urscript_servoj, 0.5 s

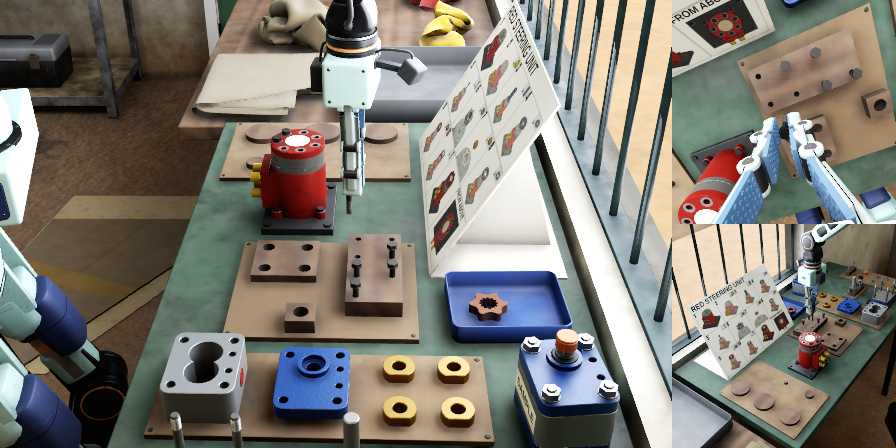R joints 3 35 -14 97 11 49 1, 534 -114 966, 0 1 -100, -37 -93 -1, 12. Torso joints 400. Base. Camera 314 -1095 1527, 16 83 -53, 98 -21 -2
servoj([0.0491, 0.6146, -0.2382, 1.6920, 0.1910, 0.8581, 0.0104])
rq_move(233)
set_torso([0.400])
set_base([0.000, 0.000, 0.0000])

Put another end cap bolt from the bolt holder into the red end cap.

servoj([-0.1337, 0.4423, -0.1684, 1.7513, 0.0944, 0.9599, 0.0215])
rq_move(241)
